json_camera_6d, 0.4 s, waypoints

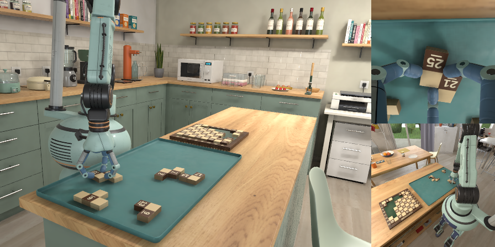R -265 164 875, -4 97 23, 85 -9 52, 36, tips 0 -26 133, 23 13 133, -23 13 133. Base. Camera 1245, 5 -97 -24
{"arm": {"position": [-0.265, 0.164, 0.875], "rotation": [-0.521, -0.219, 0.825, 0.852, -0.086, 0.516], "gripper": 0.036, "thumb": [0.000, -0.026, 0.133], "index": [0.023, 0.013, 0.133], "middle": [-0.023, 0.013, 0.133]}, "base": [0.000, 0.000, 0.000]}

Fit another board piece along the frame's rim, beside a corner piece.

{"arm": {"position": [-0.246, 0.132, 0.893], "rotation": [-0.529, -0.217, 0.820, 0.847, -0.088, 0.524], "gripper": 0.021, "thumb": [0.000, -0.023, 0.131], "index": [0.016, 0.010, 0.130], "middle": [-0.018, 0.010, 0.130]}, "base": [0.000, 0.000, 0.000]}
